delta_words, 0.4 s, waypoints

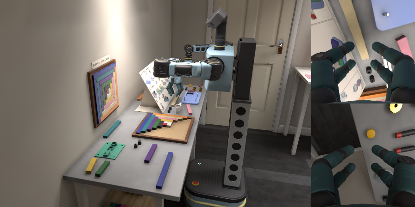R 265 585 2026, 2 100 2, -47 3 -88, 28, tips 19 -22 131, 19 22 131, -19 23 131, -19 -23 131. L 125 596 1610, 0 100 0, 84 0 -54, 28, tips 18 22 131, 19 -22 131, -19 -22 131, -19 22 131. Base. Camera 675, -1 38 92, 100 1 0

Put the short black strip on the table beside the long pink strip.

R left 106 up 1 away 23 tipaway 3 ccw 35 close 1i500500500m500500500r500500500 L right 0 open 1t500500500i500500500m500501499r500501500 B500500500
